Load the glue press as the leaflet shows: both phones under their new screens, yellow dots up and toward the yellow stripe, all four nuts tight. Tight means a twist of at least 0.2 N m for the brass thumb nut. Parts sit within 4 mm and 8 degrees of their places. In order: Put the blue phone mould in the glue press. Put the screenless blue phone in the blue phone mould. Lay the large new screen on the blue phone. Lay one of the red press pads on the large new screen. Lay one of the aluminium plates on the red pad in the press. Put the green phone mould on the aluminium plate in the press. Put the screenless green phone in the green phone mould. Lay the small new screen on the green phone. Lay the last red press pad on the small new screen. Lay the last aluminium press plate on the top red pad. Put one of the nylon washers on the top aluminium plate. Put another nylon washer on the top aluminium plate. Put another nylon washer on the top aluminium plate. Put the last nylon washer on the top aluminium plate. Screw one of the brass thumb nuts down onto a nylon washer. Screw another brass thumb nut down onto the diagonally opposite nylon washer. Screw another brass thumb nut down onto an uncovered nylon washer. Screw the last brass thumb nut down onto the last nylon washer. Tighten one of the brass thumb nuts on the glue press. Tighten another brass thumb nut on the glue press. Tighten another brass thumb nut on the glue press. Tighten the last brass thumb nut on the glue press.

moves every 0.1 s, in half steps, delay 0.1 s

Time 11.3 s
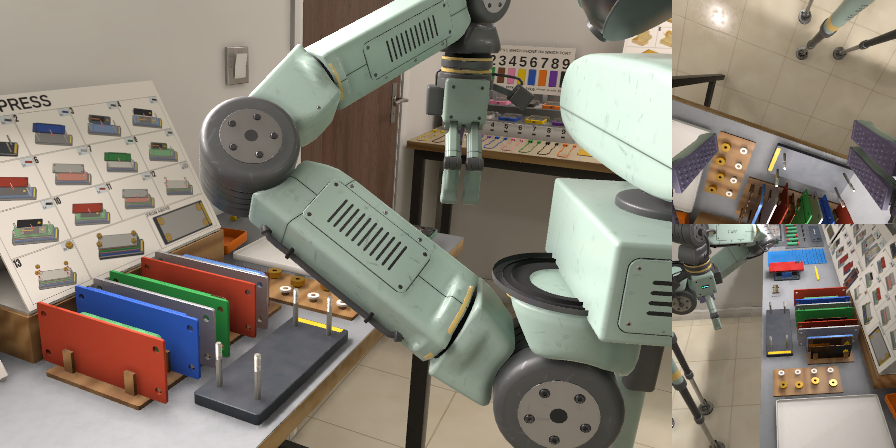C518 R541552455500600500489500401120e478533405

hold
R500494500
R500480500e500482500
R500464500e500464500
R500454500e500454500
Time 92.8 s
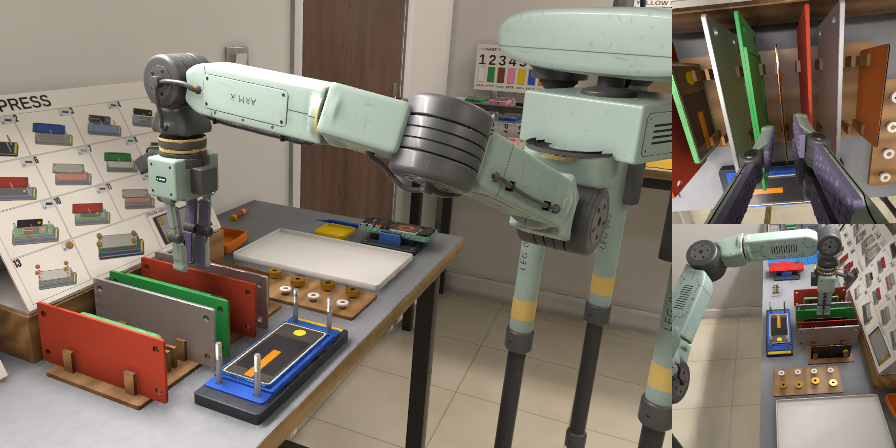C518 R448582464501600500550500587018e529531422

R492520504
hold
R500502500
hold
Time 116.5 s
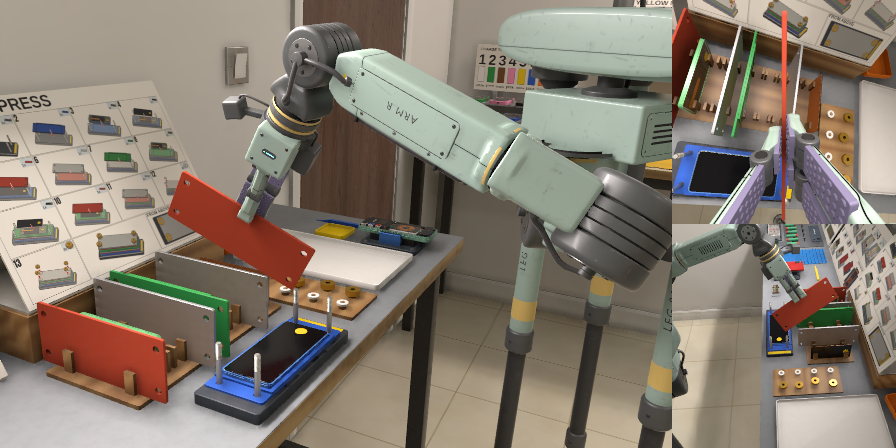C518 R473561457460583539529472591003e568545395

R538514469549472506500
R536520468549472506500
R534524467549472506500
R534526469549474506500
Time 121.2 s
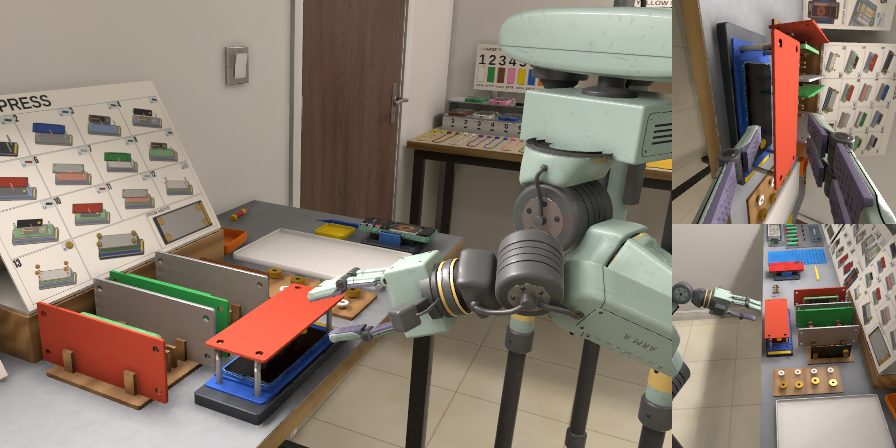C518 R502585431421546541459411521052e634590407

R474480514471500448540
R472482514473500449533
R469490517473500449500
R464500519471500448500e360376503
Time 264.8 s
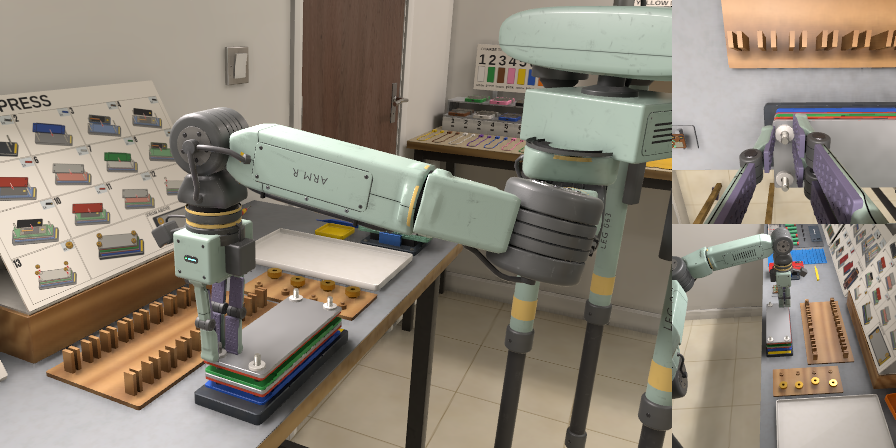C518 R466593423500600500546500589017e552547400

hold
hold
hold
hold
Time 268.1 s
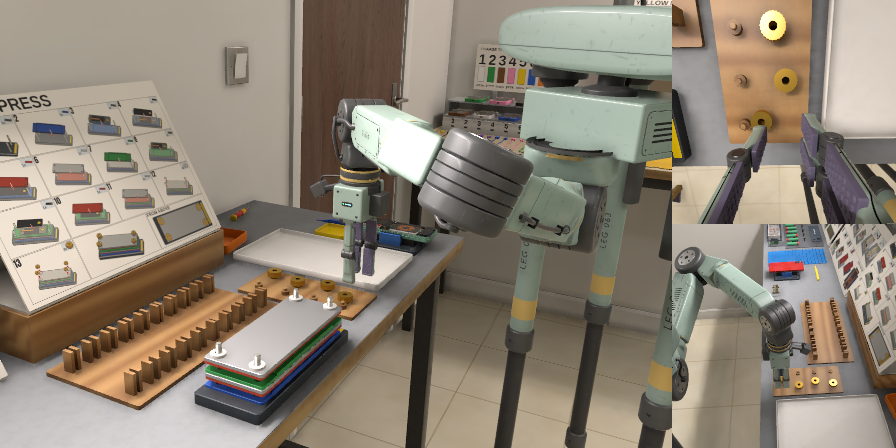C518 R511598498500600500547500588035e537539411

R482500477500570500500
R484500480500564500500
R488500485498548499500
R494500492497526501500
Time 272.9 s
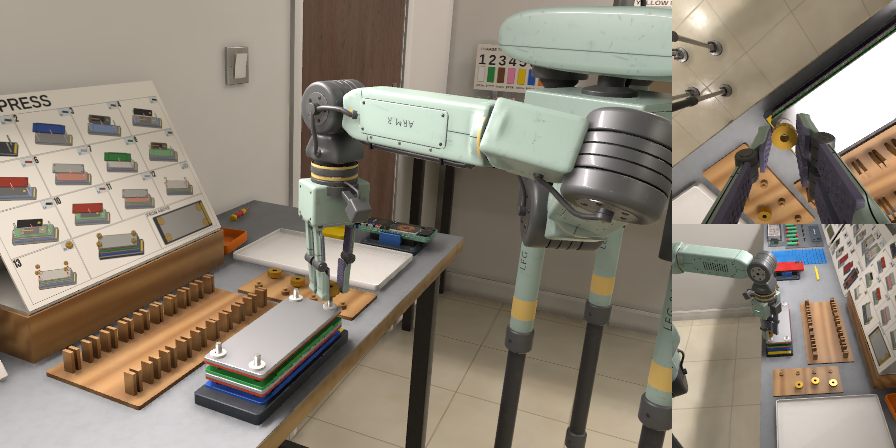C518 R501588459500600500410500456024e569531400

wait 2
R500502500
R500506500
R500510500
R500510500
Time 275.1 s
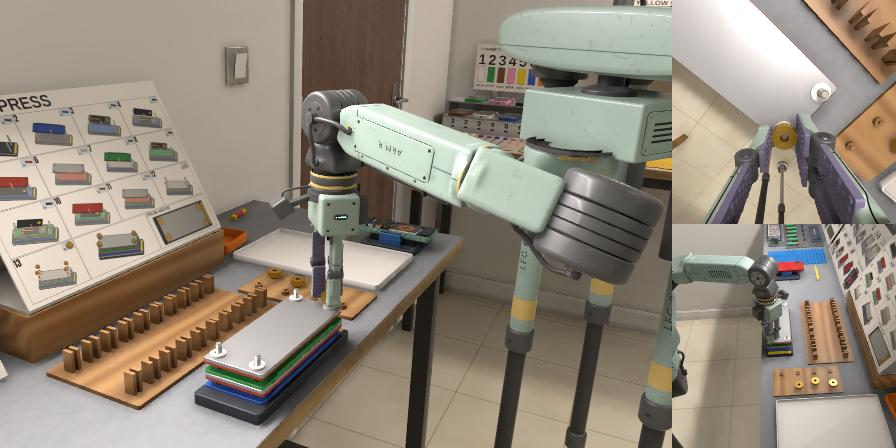C518 R500591459500600500486500599024e564545396

R500500500500622500500e500502500
R501500498500624500500e500502500
R501500498500622500500e503500499
R501500498500622500500e504492501
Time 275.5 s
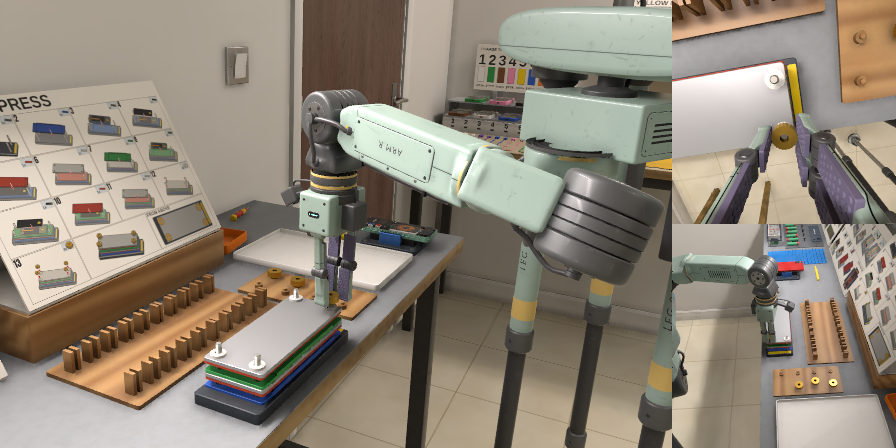C518 R500591459500600500569500573024e564545396

R500500500500620500500e498504499
R500500500500622500500e500498500
R501500498500622500500e498504499
R503500499500620500500e502498501
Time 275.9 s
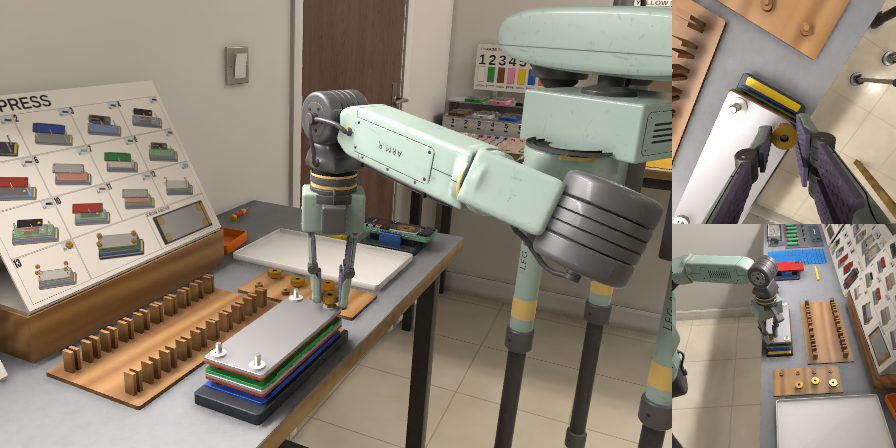C518 R500591459500600500600500493024e564545396

R503500499500622500500e498508499
R503500499500624500500e502496501
R503500499500622500500e500500500
R503500499499622502500e506490502
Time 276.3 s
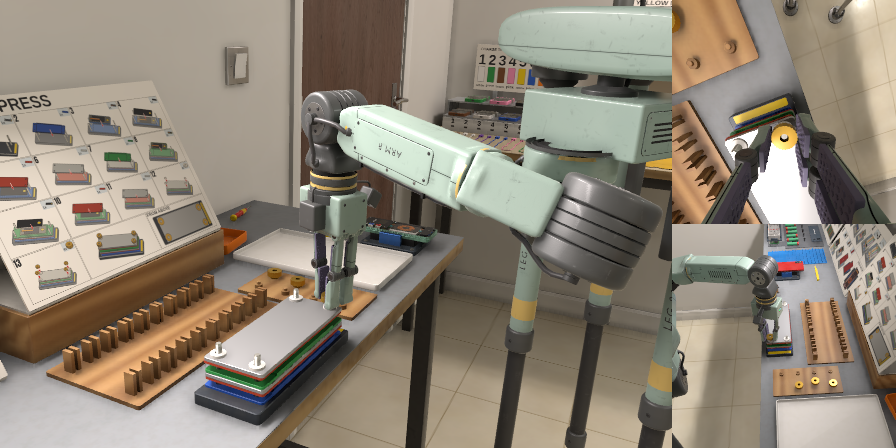C518 R500591459500600500558500418024e564545396

R501500498499622502500
R501500498500622500500e489530496
R501500498500604500514
R501500498500522500507
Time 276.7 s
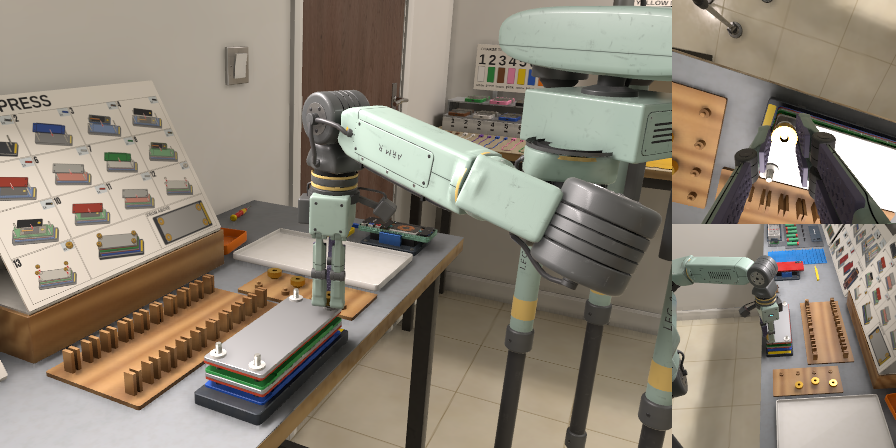C518 R500591459500600500484500401024e563548396

R500500500500434500500
R499498502498388499500
R499498502500378500500
R500500500500378500500e522446510
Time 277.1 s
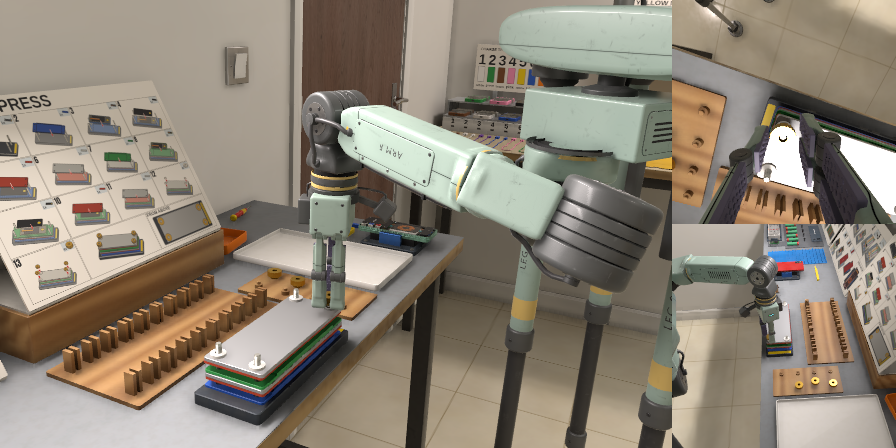C518 R500591459500600500497500400031e564545396

R501500498500376500500
R500500500502380501500e512470508
R498500499502378501500e509484503
R500500500502376501500e502500501
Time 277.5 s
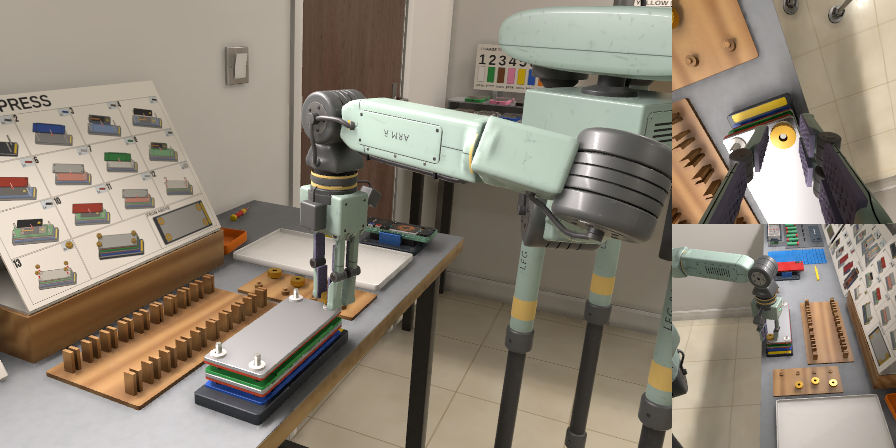C518 R500591459500600499568499427031e567535399

R500500500500376500500e500500500
R500500500500378500500e500500500
R500500500500378500500e500500500
R500500500500376500500e502498501
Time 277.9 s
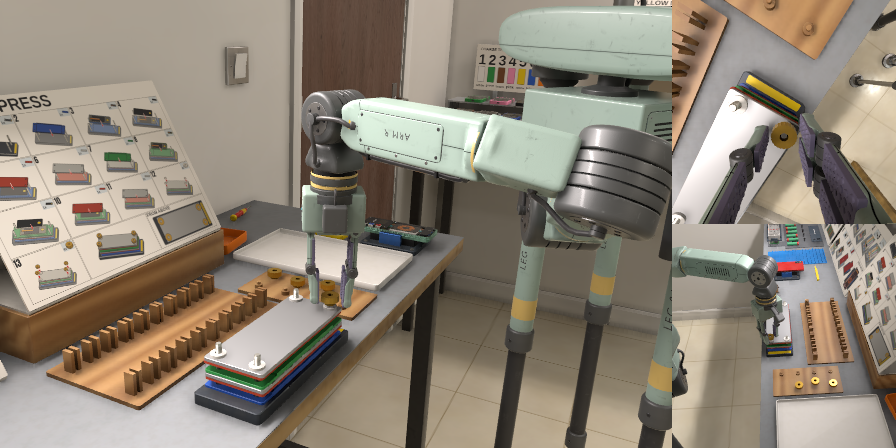C518 R500591459500600500598500517031e568534399

R500500500500376500500e499504497
R501500498500376500500e502498501
R500500500500380500500e501502498
R500500500500380500500e500502500
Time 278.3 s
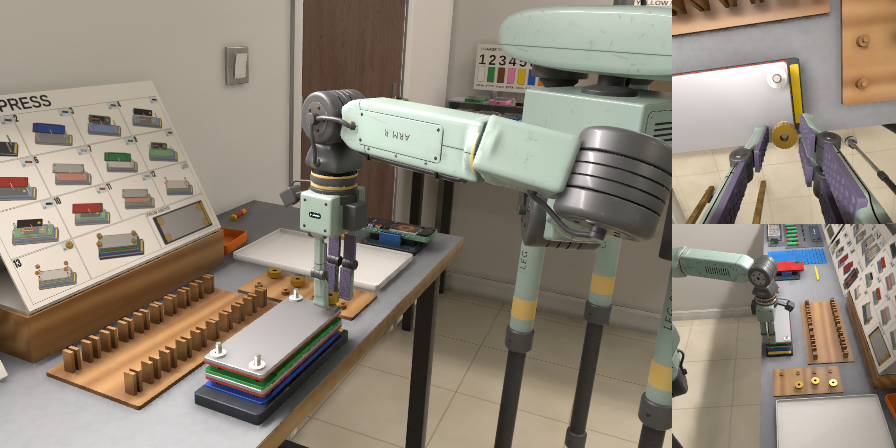C518 R500591459500600500547500588031e568534399

R500500500500376500500e502496501
R502500501500376500500e501502498
R502500501500378500500e502496501
R500500500500380500500e500502500
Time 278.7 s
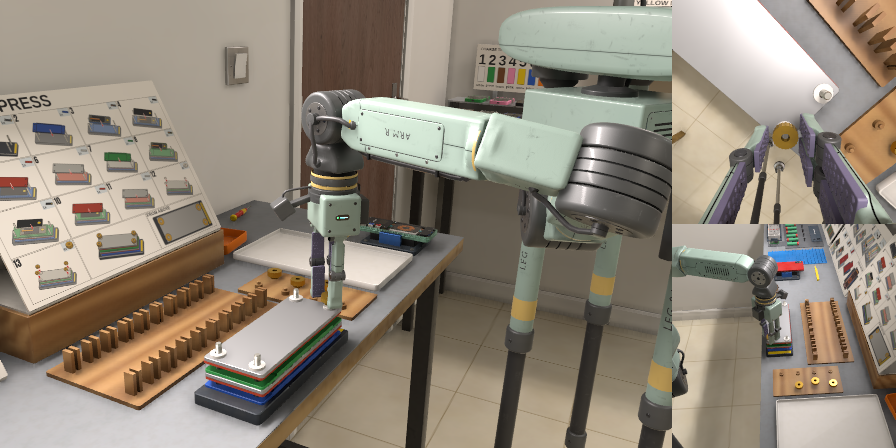C518 R500591459500600500461500592031e568534399

R500500500500378500500e496508499
R500500500500376500500e498502499
R500500500500376500500e502496501
R500500500500376500500e503490503
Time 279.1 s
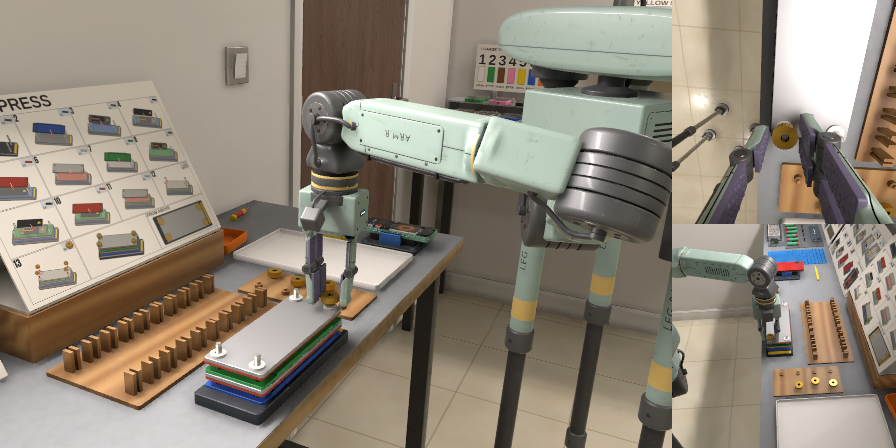C518 R500591459500600500404500528031e568535399

R499500502500394500488
R500500500500476500500
R500500500500566500500e489536488
R500500500502612501500
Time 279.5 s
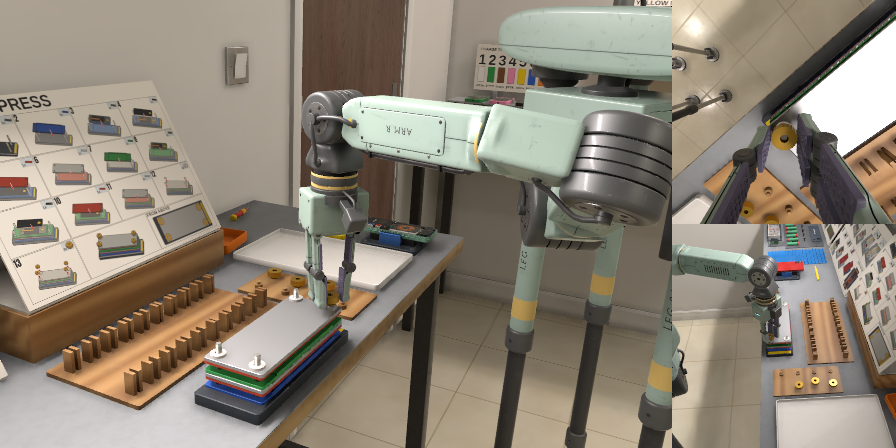C518 R500591459500600499405500468025e568532400

R500500500500624500500
R500500500500624500493
R500500500500624500504e491526495
R502500501500624500500
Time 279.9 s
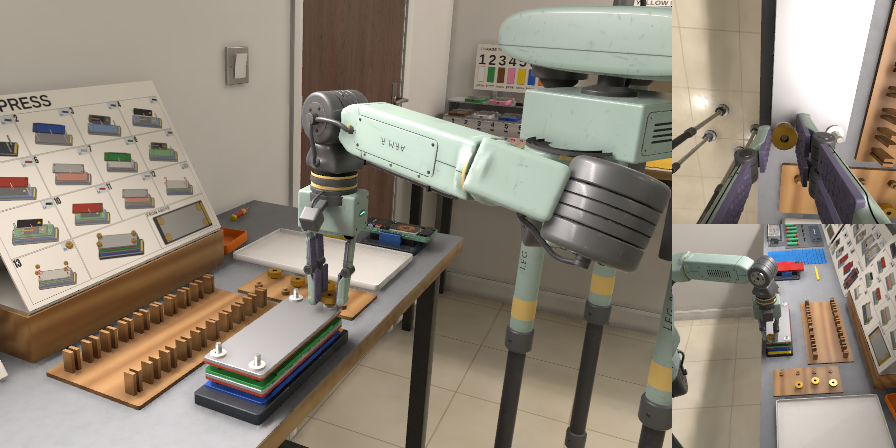C518 R500591459500600500408500540024e565543397

R502500501500622500500e500502500
R502500501500622500500e498504499
R502500501500624500500e502494501
R503500499501624498500e500502500
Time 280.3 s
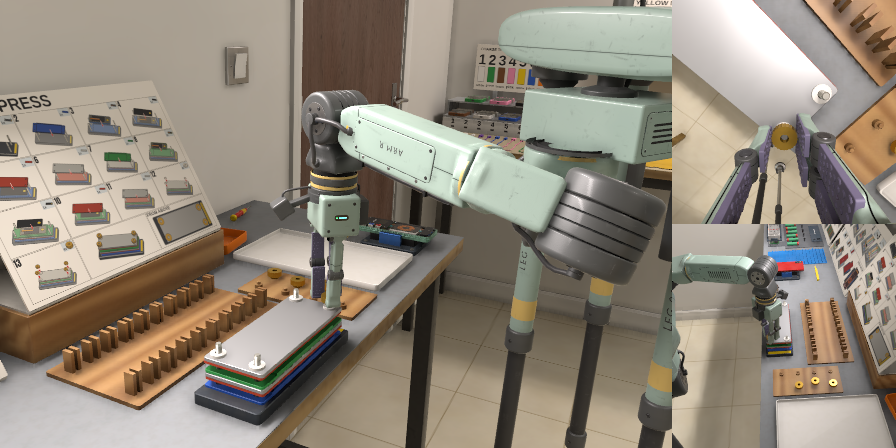C518 R500591459499600500484500599024e564545396

R503500499499622497500e502494501
R503500499498624499500e498504499
R503500499500622500500e502496501
R503500499500624500500e500502500
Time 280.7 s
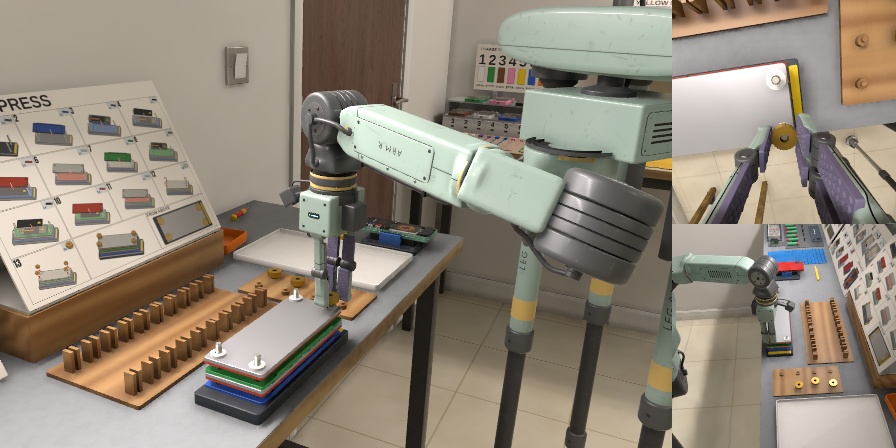C518 R500591459500600500558500582024e564545396

R501500498498622499500e500496500
R501500498498624499500e503496499
R501500498498622499500e503496499
R501500498500624500500e503500499
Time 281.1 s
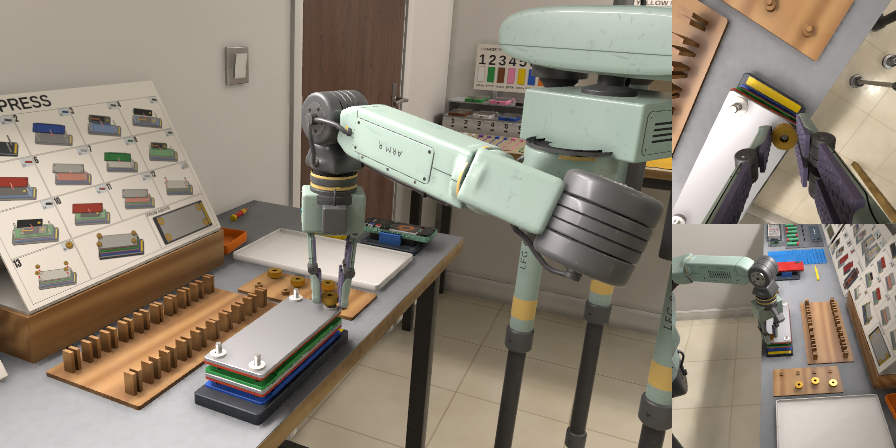C518 R500591459500600500600500506024e564545396

R501500498500624500500e500500500
R501500498500622500500e500500500
R501500498499622502500e500502500
R501500498499624502500e504494501
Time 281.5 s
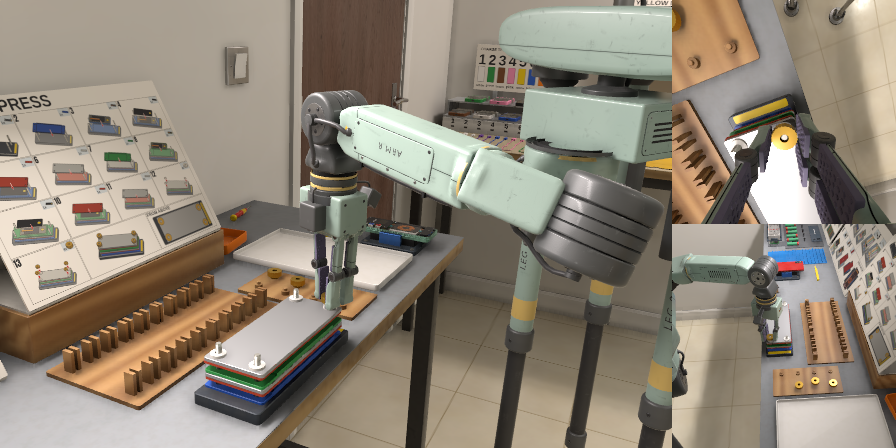C518 R500591459500600501567500426024e564545396

R501500498499622502500e499500502
R501500498500624500500
R501500498500616500500
R500500500500572500500
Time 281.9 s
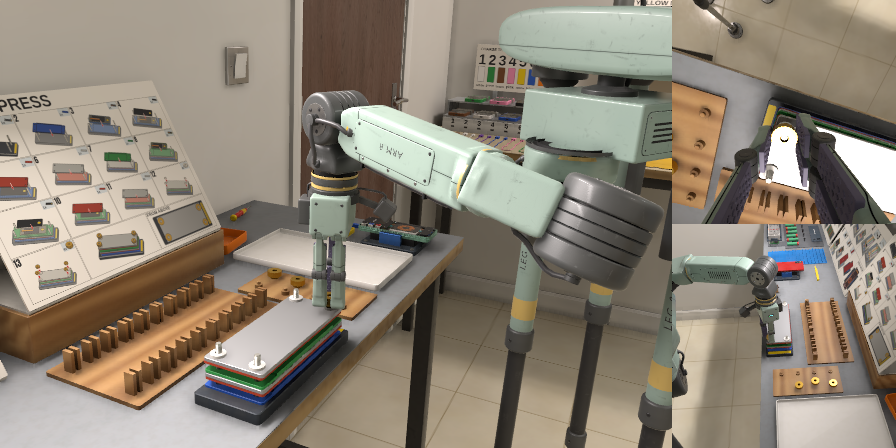C518 R501591459500600500484500401024e563547396

R500500500500526500500
hold
hold
R500500500500450500514
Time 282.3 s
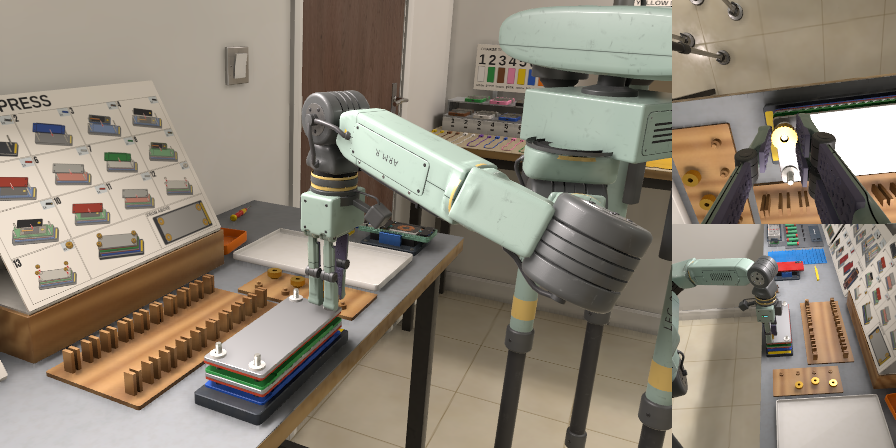C518 R501591459500600500444500417024e561551396

R500500500500402500507e517454506
R500500500500380500500
R500498500500380500500
R498500499500376500500
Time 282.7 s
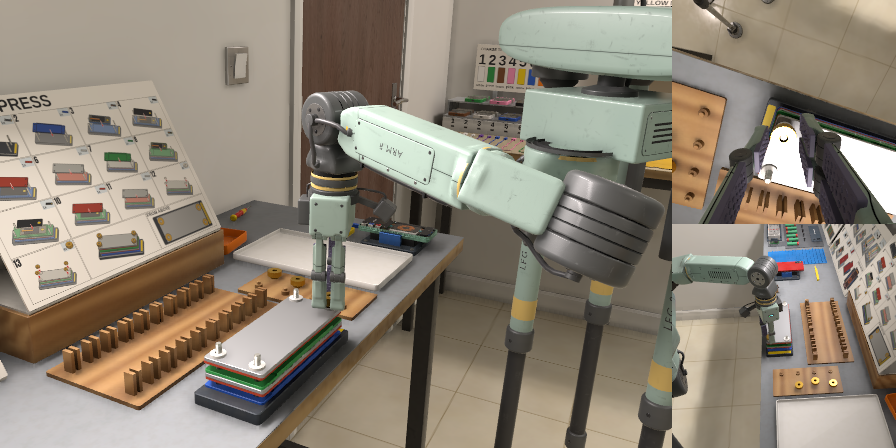C518 R501591459500600500496500400031e564544397

R498500499500376500500
R500500500500378500500e511476506
R500498500500378500500e506492500
R500500500502378501500e503502499
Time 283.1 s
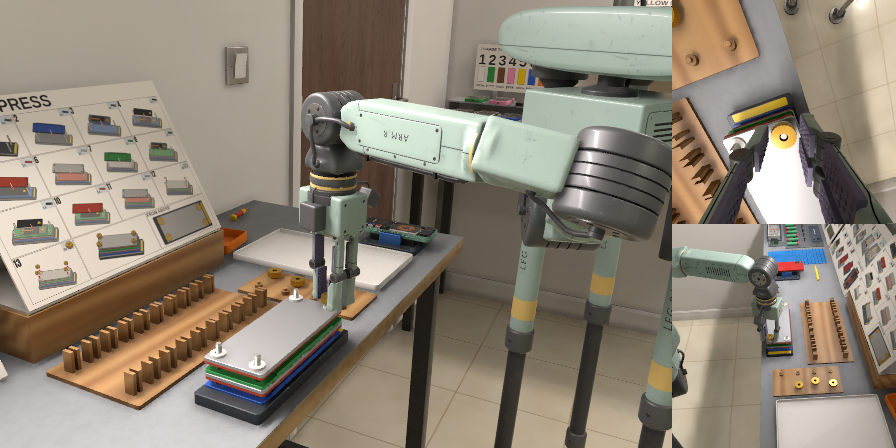C518 R500591459500600500576500435031e567535399

R500500500500376500500e501502498
R500500500500380500500e502496501
R500500500500376500500e500502500
R501500498500376500500e502498501
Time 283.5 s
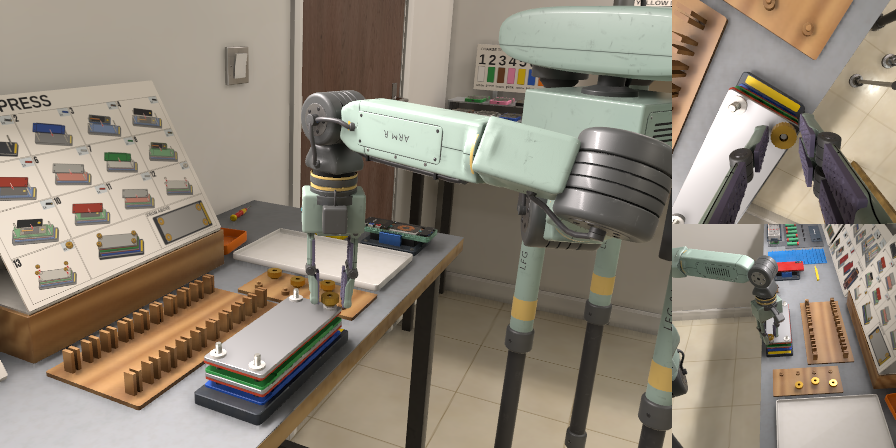C518 R500591459500600500598500518031e567535399

R501500498500378500500e501504498
R500500500500376500500e500500500
R500500500500376500500e500500500
R500500500500378500500e498502499
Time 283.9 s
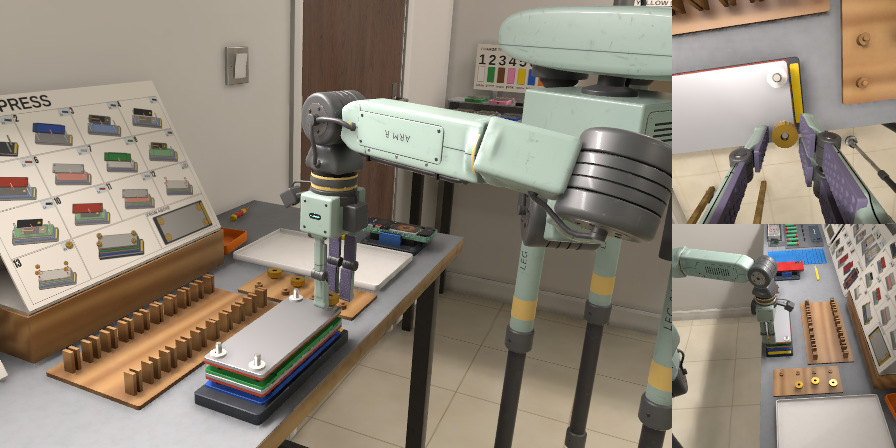C518 R500591459500600500547500588031e568535399

R500500500500376500500e502496501
R500500500500378500500e500502500
R500500500500376500500e502498501
R500500500500376500500e500500500
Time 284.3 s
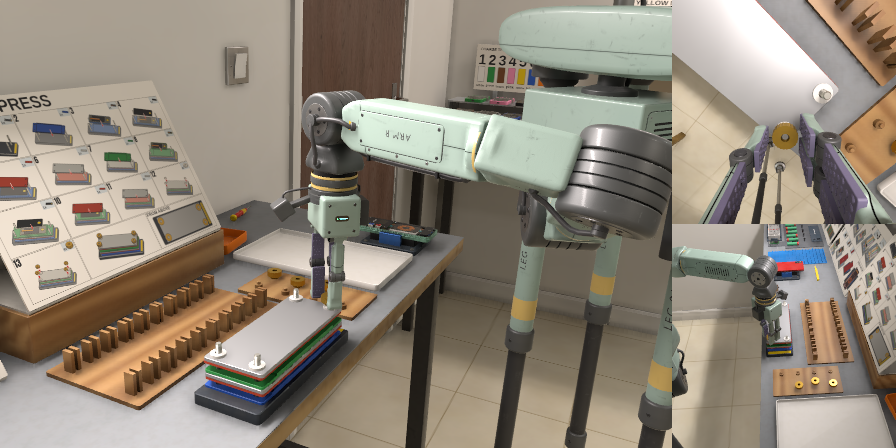C518 R500591459500600500462500593031e568535399

R502500501500376500500e498502499
R502500501500378500500e502496501
R500500500500376500500e498502499
R500500500500378500500e503490503
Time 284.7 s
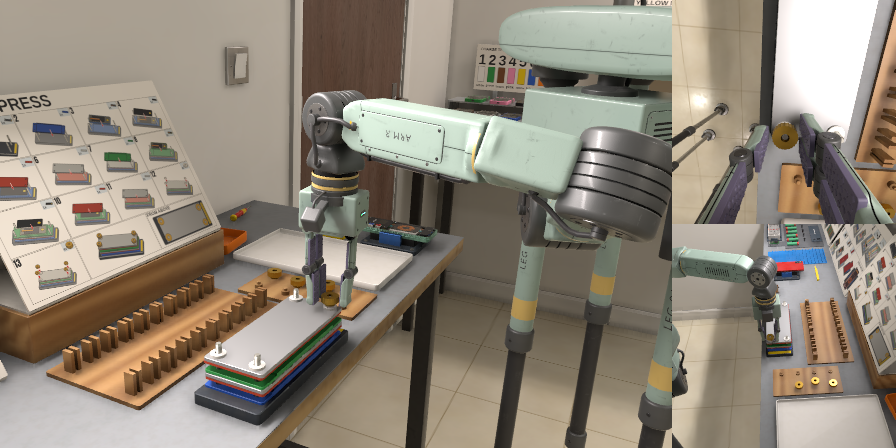C518 R501591459500600500404500528031e568534399

R499500502502392501488
R500500500500476500500
R500500500500566500500e489534490
R498500499500614500500
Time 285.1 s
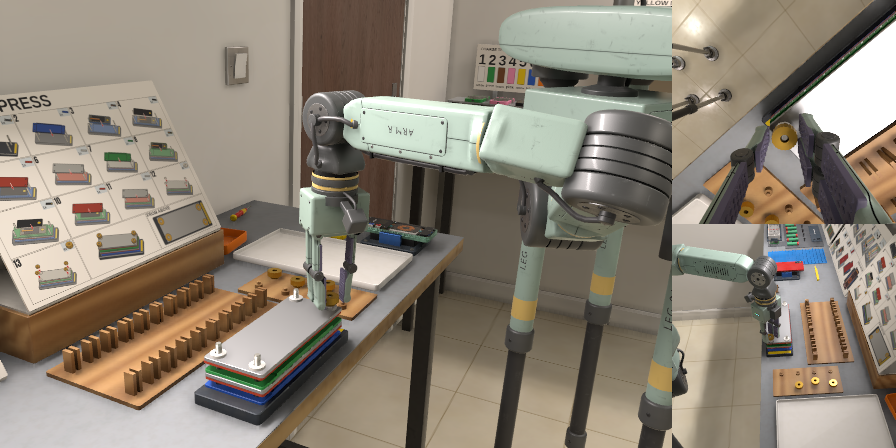C518 R501591459500600500405500468027e569532400

R500500500500624500500
R502500501500624500500e479558489
R502500501500624500493e485536495
R502500501500622500504e494514498
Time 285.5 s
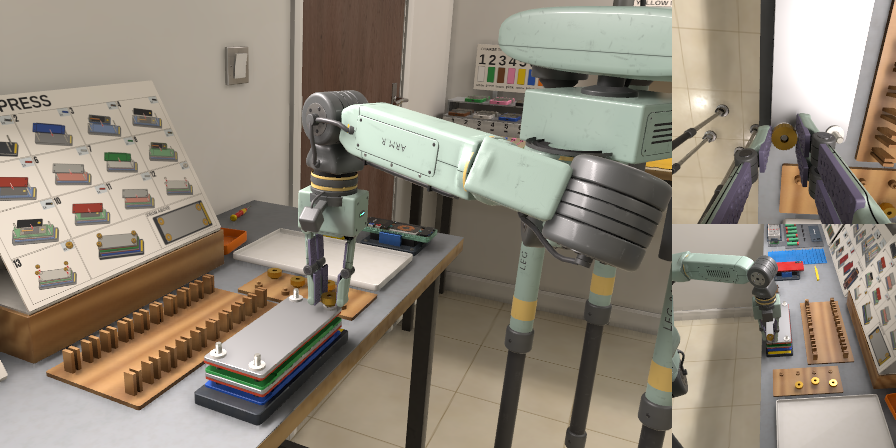C518 R500591459500600500413500550024e565543397

R502500501500622500500e500502500
R502500501501624498500e498504499
R503500499501622498500e501492503
R503500499500622500500e500502500
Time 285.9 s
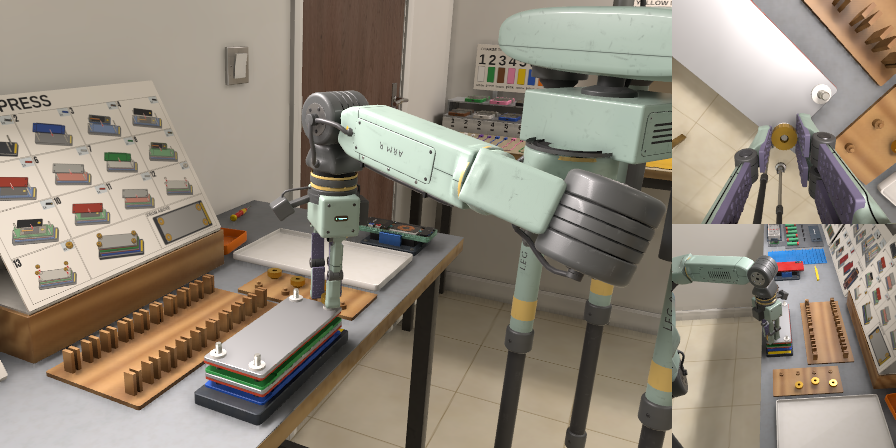C518 R500591459500600500485500599024e564545396

R503500499500622500500e502496501
R503500499498624499500
R503500499498622499500e500498500
R503500499498624499500e498504499
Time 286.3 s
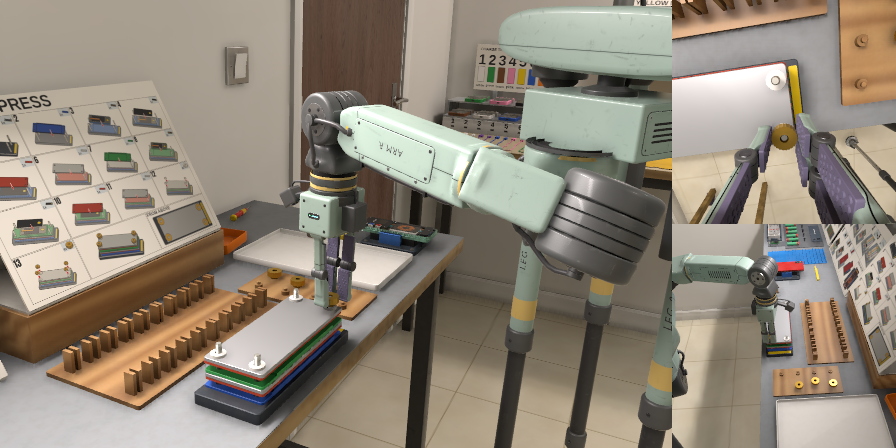C518 R500591459500600501558500582024e564546396

R503500497500624500500e504494501
R501500496500624500500e502498501
R501500496498622499500e504490501
R501500498497622501500e497500501
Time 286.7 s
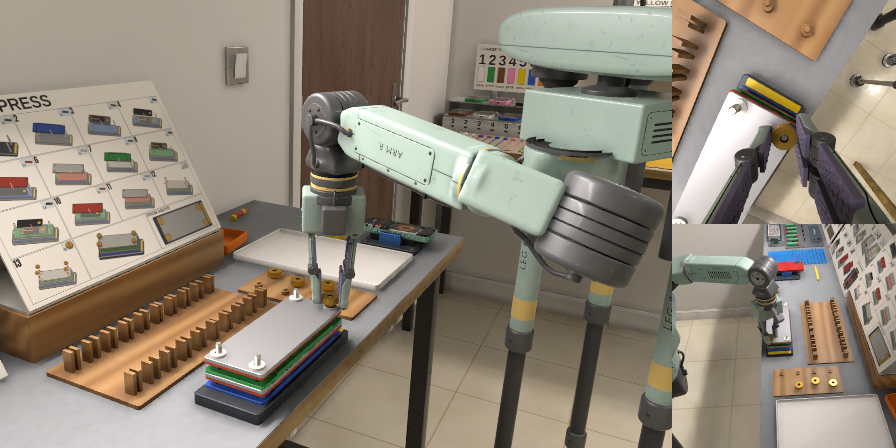C518 R500591459500600501600500494024e564546396

R501500498497620501500e502494501
R501500498500624500500e498504499
R499500497500624500500e500500500
R499500497500622500500e498506499
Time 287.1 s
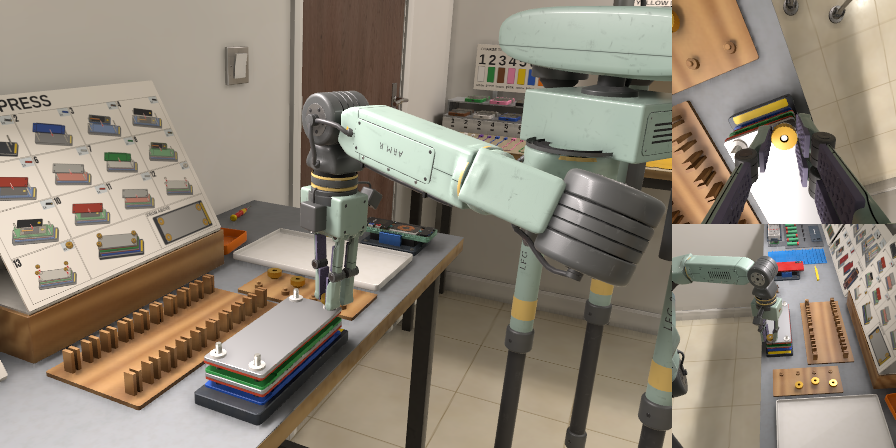C518 R500591459500600500558500418024e564545396

R499500497499622502500e502496501
R499500497499624502500
R498500499499614502500e491526497
R498500499500572500500
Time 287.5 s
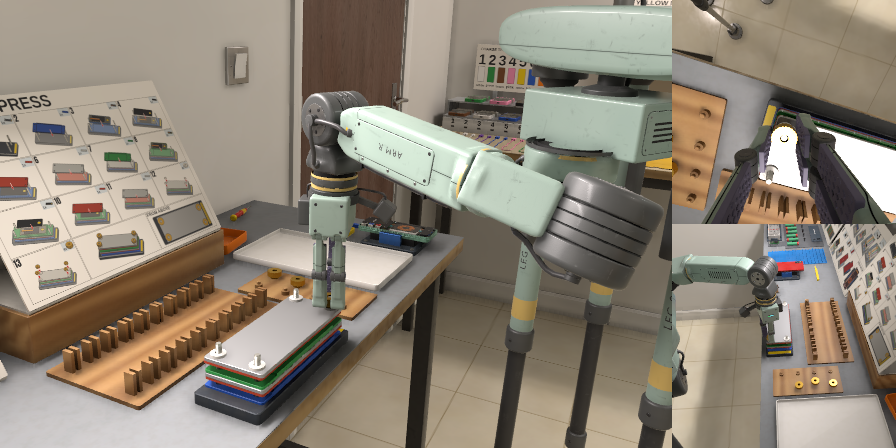C518 R501591459500600500483500401024e563547396

hold
R500500500500504500500
hold
R500500500499500502514
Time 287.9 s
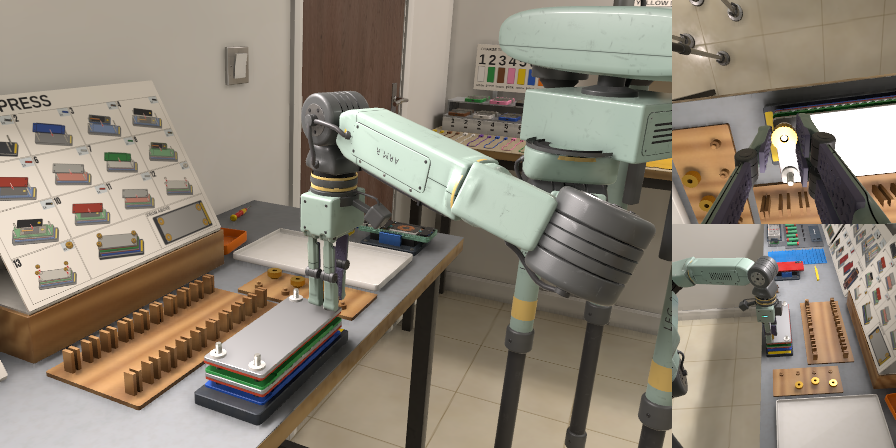C518 R501591459500600500444500417024e562549396

R500500500499500502511
hold
hold
R500498500500492500500
